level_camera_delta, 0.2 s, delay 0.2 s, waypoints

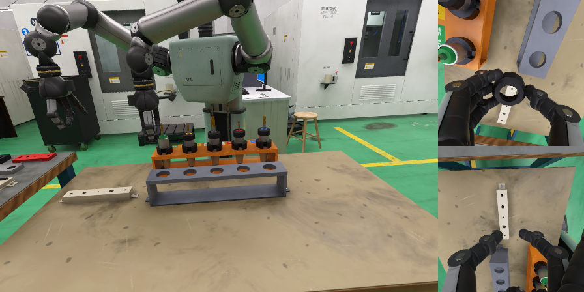R -507 182 730, 1 100 -1, -10 1 100, 23, tips 0 -21 145, 23 103 129, 0 20 147, -23 103 129. L -237 235 742, 0 100 0, 23 0 -97, 42, tips 0 28 144, 23 -21 146, 0 -32 147, -23 -23 146. Base. Camera 450, -2 36 93, 100 5 0

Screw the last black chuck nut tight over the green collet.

R500500500499500500501t500500500i500500500m500500500r500499501 L502468582501465500486t500478493i500507498m500519496r500511497 B501500500
